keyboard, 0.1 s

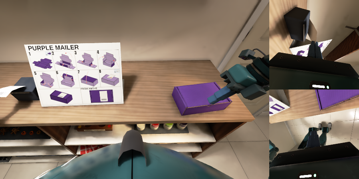R 251 310 237, -42 90 7, 91 42 5, 0. L -594 401 324, 38 6 92, 3 -100 5, 0. Base. Head -1 48. Camera 526, 0 74 67, 100 0 0

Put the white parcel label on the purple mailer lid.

L> r19 s12 q2 x1
